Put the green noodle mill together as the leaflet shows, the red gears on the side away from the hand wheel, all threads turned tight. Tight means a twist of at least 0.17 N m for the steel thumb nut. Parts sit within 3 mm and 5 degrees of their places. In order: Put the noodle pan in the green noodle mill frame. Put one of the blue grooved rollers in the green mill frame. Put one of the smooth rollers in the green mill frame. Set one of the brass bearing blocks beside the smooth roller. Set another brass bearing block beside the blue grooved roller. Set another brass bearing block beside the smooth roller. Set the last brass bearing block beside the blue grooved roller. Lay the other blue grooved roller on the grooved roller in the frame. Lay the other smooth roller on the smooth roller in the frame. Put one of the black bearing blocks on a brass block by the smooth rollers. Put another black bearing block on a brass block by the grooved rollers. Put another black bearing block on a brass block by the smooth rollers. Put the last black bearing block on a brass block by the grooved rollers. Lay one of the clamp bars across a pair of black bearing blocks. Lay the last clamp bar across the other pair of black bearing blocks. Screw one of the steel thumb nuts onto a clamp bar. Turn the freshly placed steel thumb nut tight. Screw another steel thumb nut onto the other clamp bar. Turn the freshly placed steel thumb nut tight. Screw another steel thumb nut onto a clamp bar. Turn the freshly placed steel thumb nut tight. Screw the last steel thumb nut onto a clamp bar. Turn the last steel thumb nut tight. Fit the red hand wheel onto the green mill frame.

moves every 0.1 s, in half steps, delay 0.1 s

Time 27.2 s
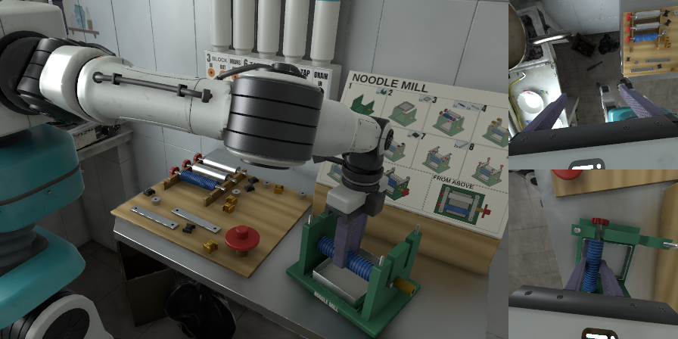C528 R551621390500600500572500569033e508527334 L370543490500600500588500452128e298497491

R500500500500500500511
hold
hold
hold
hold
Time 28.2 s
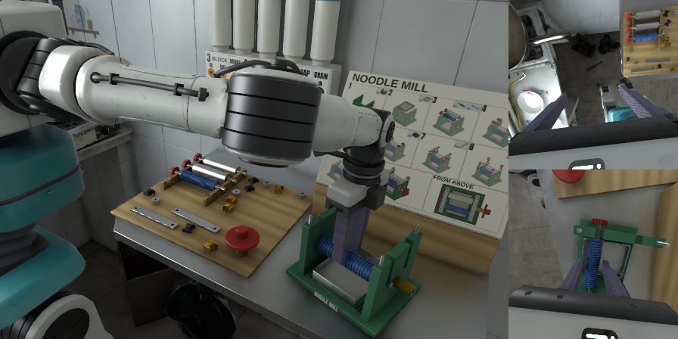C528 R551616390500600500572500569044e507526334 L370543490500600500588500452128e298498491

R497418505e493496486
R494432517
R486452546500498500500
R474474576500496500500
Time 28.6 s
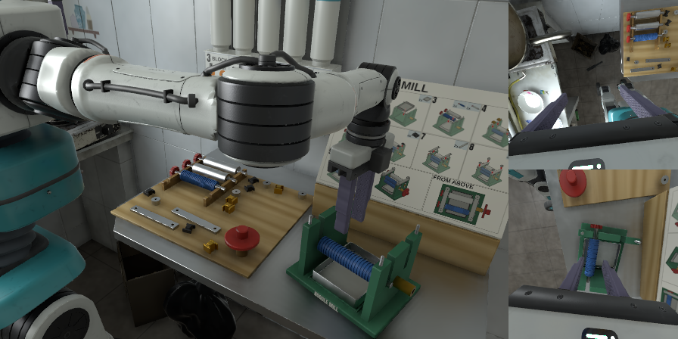C528 R550599393501600500572499569044e506525331 L370543490500600500588500452128e298497491

R464494601500494500500
R456508613500494502500
R443514615500492500500
R434516609500492500500
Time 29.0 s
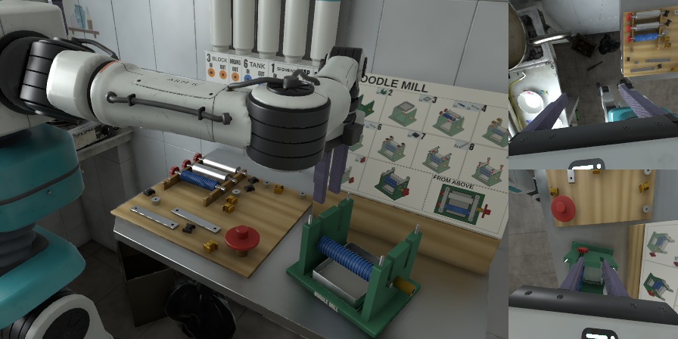C528 R539599419500600500568500573044e514535348 L370543490500600500588500452128e298497491

R427516603500494500500
R423516602500494500500
R422516600502492500500
R420516598502492500500
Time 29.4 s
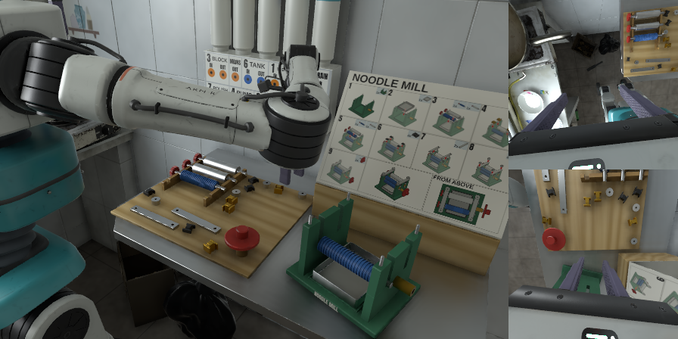C528 R522603442500600500564500577044e516543368 L370543490500600500588500452128e298497491

R417516595500492500500
R414516596500492500500e488518598
R415518594502494500500e479518598
R415518592502494500500
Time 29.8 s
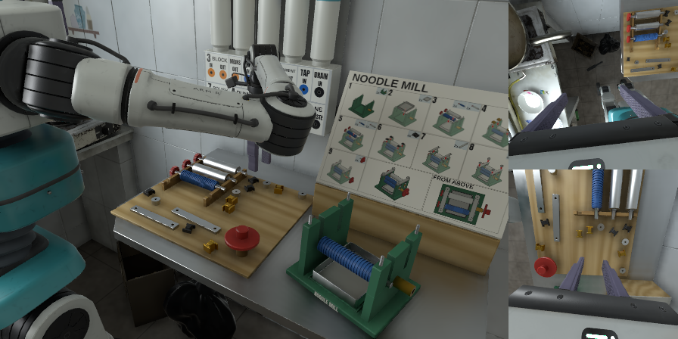C528 R503606463500600500560500580044e513549390 L370543490500600500588500452128e298497491

R413520592500492500500
R415524592502492500500
R416530591502492500500
R418536589502494500500
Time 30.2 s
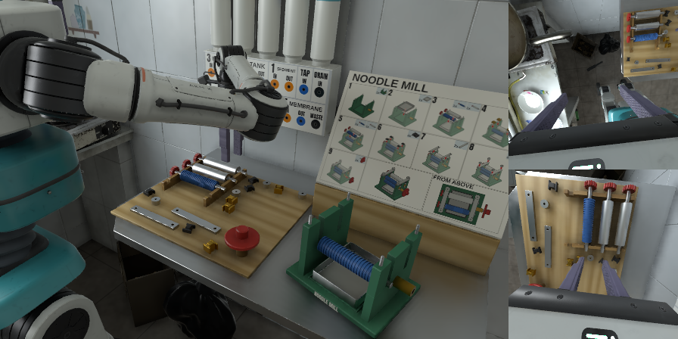C528 R486611481500600499556501583044e506552407 L370543490500600500588500452128e298497491

R426544580502494500500
R441550565502494498500
R465548542
R484540519
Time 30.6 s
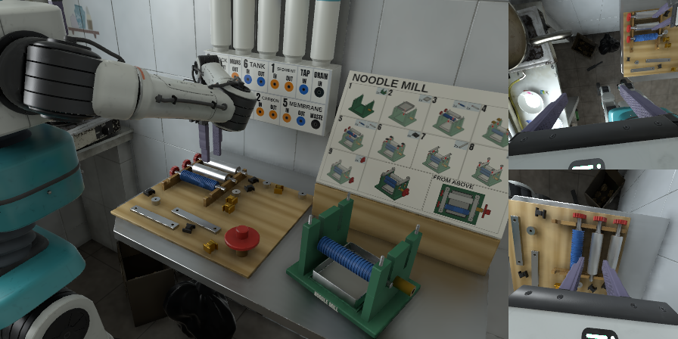C528 R470622498501600499552500585044e490555426 L370543490500600500588500452128e298497491

R497528505
R500518502
R500508500
hold
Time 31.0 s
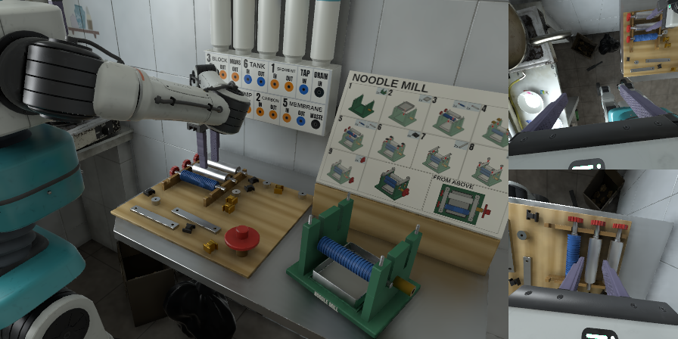C528 R470627499500600500552500585044e488557426 L370543490500600500588500452128e298497491

hold
hold
hold
R502514500
R502526498500500502500
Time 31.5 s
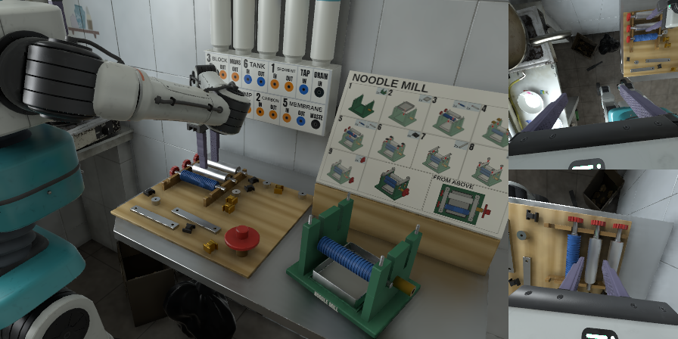C528 R470627499500600501552499585044e488557426 L370543490500600500588500452128e298497491

R500532498
R500532500
R500526500
R500516500
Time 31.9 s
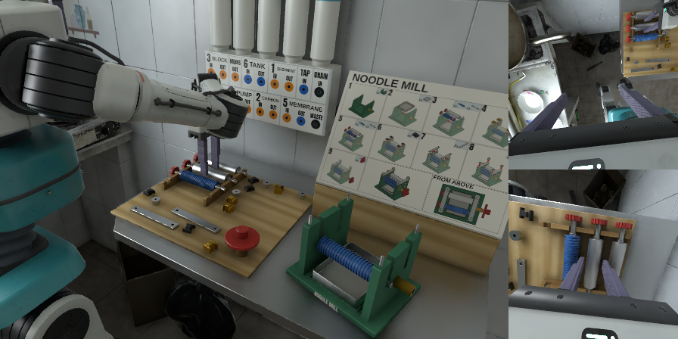C528 R470633499499600500552500585044e487560426 L370543490500600500588500452128e298497491

hold
hold
R502500500500500500460
R502500500500500500460
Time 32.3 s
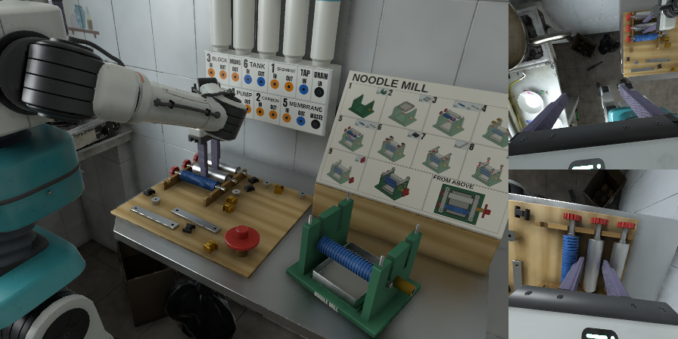C528 R470635499500600500552500585044e487560426 L370543490500600500588500452128e298497491

R500500500500500500460
hold
hold
R500500500500500500490
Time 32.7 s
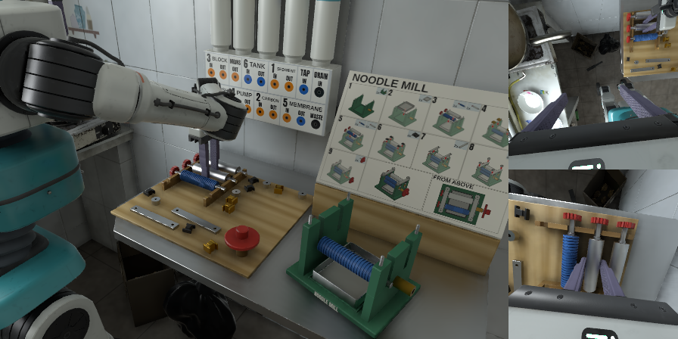C528 R470635499500600500552500585033e487560426 L370543490500600500588500452128e298497491

R500500500500500500490
R500500500500500500490
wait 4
R500486500
R500468500
R505438495
R512414484
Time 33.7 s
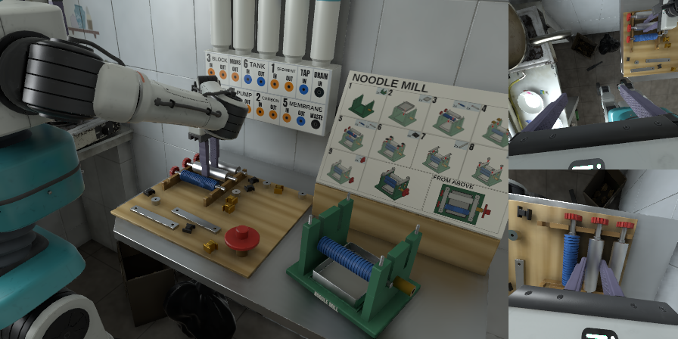C528 R470632499500600500552500585033e488559426 L370543490500600500588500452128e298498491

R529410459500502500500
R547418434500506500500
R559436414500506500500
R565450403498506502500
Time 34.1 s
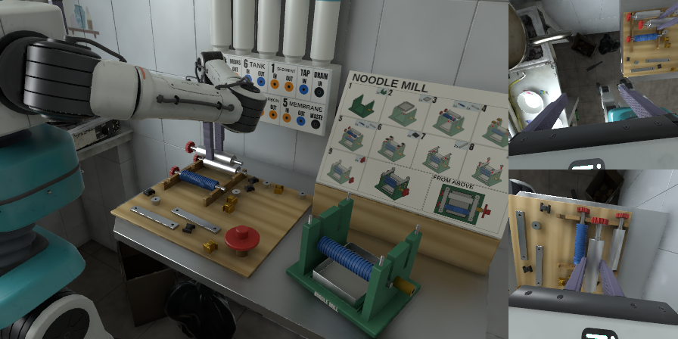C528 R476614490500600501554499584033e498553418 L370543490500600500588500452128e298498491

R569464398498508502500e553494403
R571472396498508500500e547492395
R573478395498506500500
R576478400498506502500
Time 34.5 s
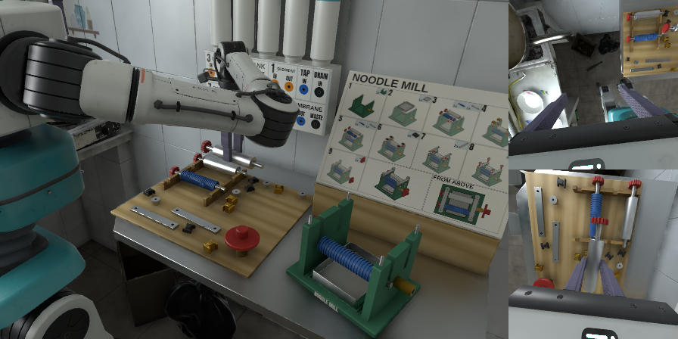C528 R492606468500600501558499581033e511550396 L370543490500600500588500452128e298498491

R580478402498508502500
R583476405498508500500
R587476408500508500500
R588478410500508500500
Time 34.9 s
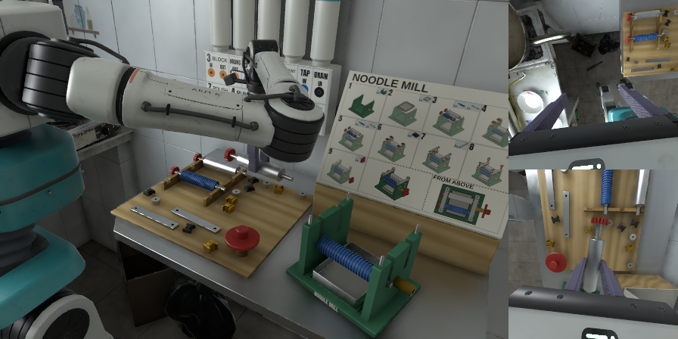C528 R512600444500600501563500578033e516542366 L370543490500600500588500452128e298498491

R593476415498508500500
R597476420498506500500
R597478420498506500500
R598480423500508498500
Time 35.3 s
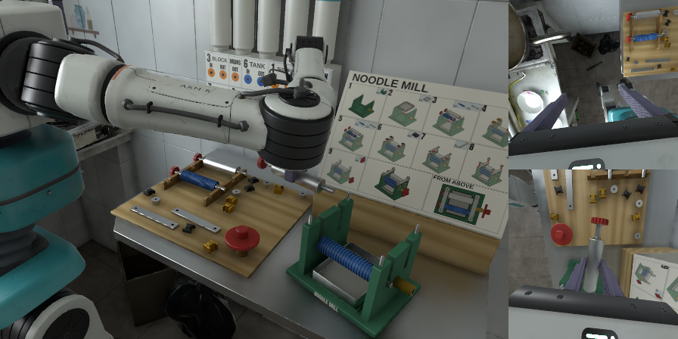C528 R533596425499600500567501574033e514536351 L370543490500600500588500452128e298498491

R600486425500508498500
R599494427498508498500
R587510435498506498500
R570526447500504498500
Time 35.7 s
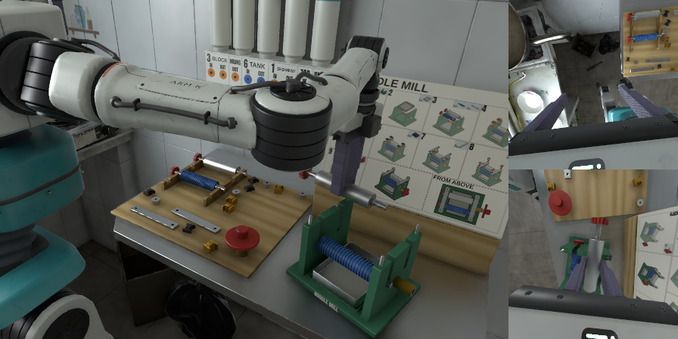C528 R552594410499600500571500571033e513534346 L370543490500600500588500452128e298498491

R544534466498504498500
R519534486
R504526499
R500514500500500500500
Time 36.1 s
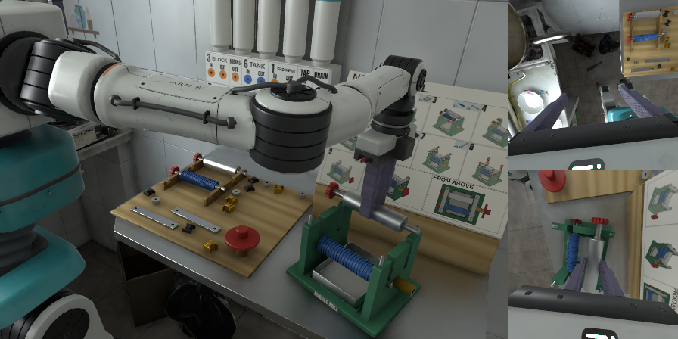C528 R563601402500600500573500569033e513534346 L370543490500600500588500452128e298498491

R500504500
hold
R498498502
hold
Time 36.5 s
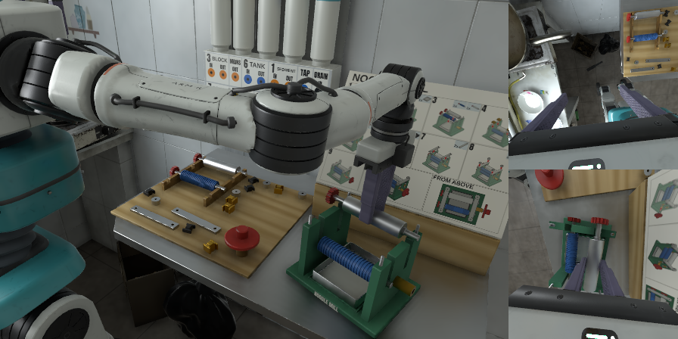C528 R564603402500600500573500569033e513535346 L370543490500600500588500452128e298498491

hold
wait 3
R500500500
R500506500
R498514500
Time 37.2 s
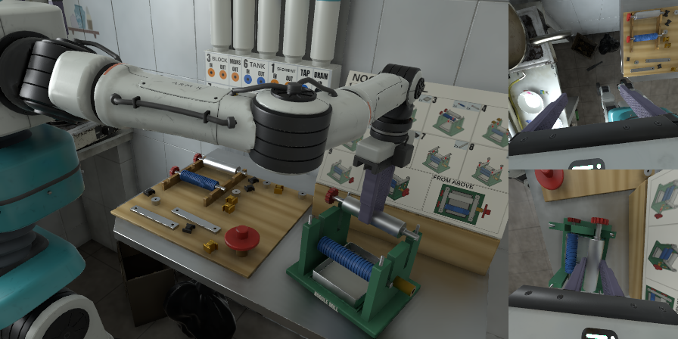C528 R563603402500600500573500569033e513535346 L370543490500600500588500452128e298498491

R498528500
R500538500
R500548500
R500554500
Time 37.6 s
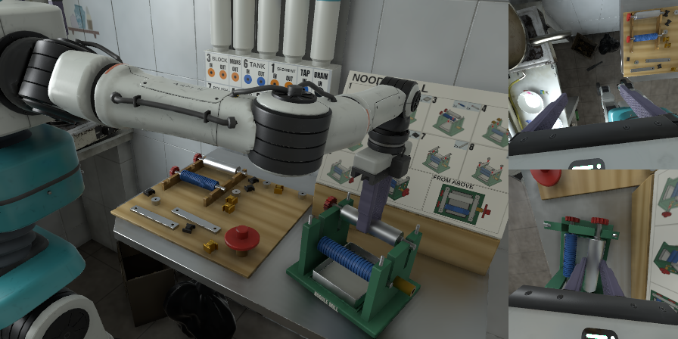C528 R563611402500600500573500569033e513536347 L370543490500600500588500452128e298498491

R500548500
R500534500
R500516500
hold
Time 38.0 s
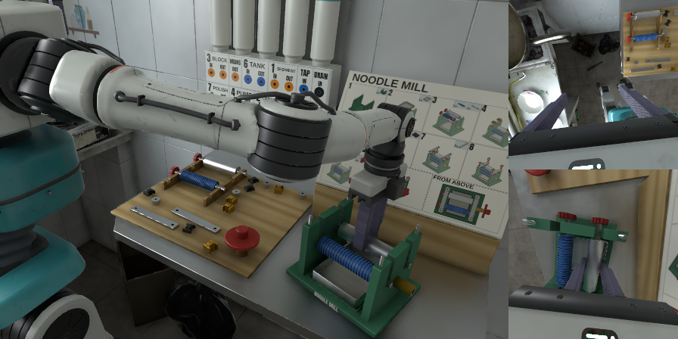C528 R563621402500600500573500569033e513538348 L370543490500600500588500452128e298498491

R498500502500500500500
hold
R500502500500500500511
hold
hold
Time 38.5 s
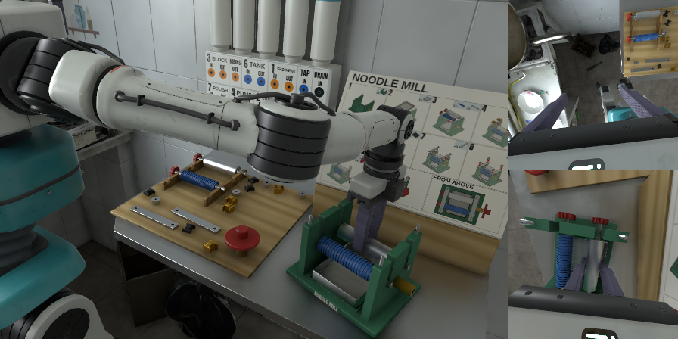C528 R563621402500600500573500569033e513538348 L370543490500600500588500452128e298498491

hold
hold
hold
hold
